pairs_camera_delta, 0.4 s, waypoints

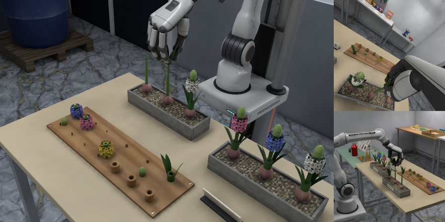R 10 -181 1154, -3 81 58, -81 32 -49, 12, tips 21 50 176, 30 82 178, 6 84 178, -18 78 173, -40 81 155. Base. Camera 764, 3 -81 -58

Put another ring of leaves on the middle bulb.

position x=-2 y=+55 z=+40 rotation rx=+0.0 ry=+0.1 rz=-0.1 grip=-12 thumb thumb_x=+1 thumb_y=+7 thumb_z=-2 index index_x=-1 index_y=-4 index_z=-1 middle middle_x=+0 middle_y=-3 middle_z=-1 ring ring_x=+0 ring_y=+1 ring_z=+0 little little_x=+0 little_y=+0 little_z=+0 | base forward=+0 left=+0 turn_left=+0.0
